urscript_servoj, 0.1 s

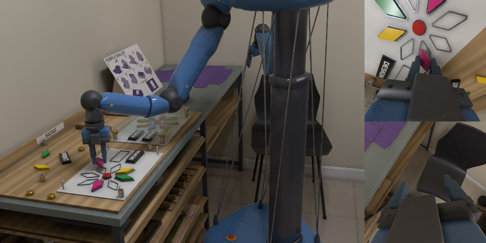R joints 35 7 128 1 -105 -20, 441 -469 971, 41 -28 -87, -29 -94 17, 94. L joints 81 32 76 0 -109 63, 167 746 877, 0 0 -100, 59 81 0, 27. Torso joints 658. Base. Camera -1111 1428 1533, 71 -61 -35, -66 -75 -5
servoj([0.6160, 0.1192, 2.2394, 0.0099, -1.8375, -0.3523]) # right
rq_move(0) # right
servoj([1.4095, 0.5639, 1.3300, 0.0031, -1.8967, 1.1005]) # left
rq_move(181) # left
set_torso([0.658])
set_base([0.000, 0.000, 0.0000])

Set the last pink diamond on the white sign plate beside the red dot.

servoj([0.6153, 0.1199, 2.2378, 0.0084, -1.8373, -0.3522]) # right
servoj([1.4237, 0.5599, 1.2948, -0.0039, -1.8564, 1.0702]) # left
rq_move(198) # left
set_base([0.000, 0.000, -0.0002])
